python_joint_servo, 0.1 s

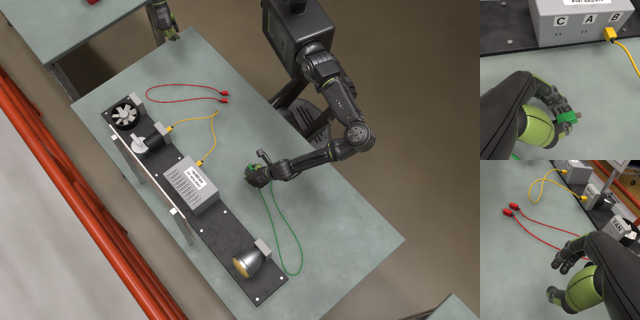R joints 39 58 -21 87 103 -97 -39, 424 -332 161, -28 14 -95, 45 89 0, 25, tips 15 27 124, 24 66 125, 6 67 125, -10 40 66, -21 39 60. L joints 7 93 -37 107 116 -29 28, 381 363 69, -12 -68 -72, -90 -23 37, 8, tips 15 -35 124, 25 -57 126, 8 -58 125, -10 -43 56, -22 -42 51. Torso joints 441. Base. Camera 668 1031 1787, -14 -38 -91, -91 41 -3
right.servo_j([0.677, 1.006, -0.358, 1.511, 1.790, -1.691, -0.689])
right.gripper.move(0.025)
right.move_thumb(0.015, 0.027, 0.124)
right.move_index(0.024, 0.066, 0.125)
right.move_middle(0.006, 0.067, 0.125)
right.move_ring(-0.010, 0.040, 0.066)
right.move_little(-0.021, 0.039, 0.060)
left.servo_j([0.120, 1.631, -0.650, 1.865, 2.017, -0.511, 0.491])
left.gripper.move(0.008)
left.move_thumb(0.015, -0.035, 0.124)
left.move_index(0.025, -0.057, 0.126)
left.move_middle(0.008, -0.058, 0.125)
left.move_ring(-0.010, -0.043, 0.056)
left.move_little(-0.022, -0.042, 0.051)
torso.move(0.441)
base.move(0.000, 0.000, 0.000)

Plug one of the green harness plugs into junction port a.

right.move_little(-0.021, 0.039, 0.059)
left.servo_j([0.129, 1.588, -0.623, 1.838, 2.005, -0.569, 0.612])
left.gripper.move(0.000)
left.move_thumb(0.020, -0.064, 0.111)
left.move_index(0.021, -0.040, 0.119)
left.move_middle(0.006, -0.044, 0.118)
left.move_little(-0.021, -0.041, 0.052)
base.move(0.000, 0.000, -0.001)
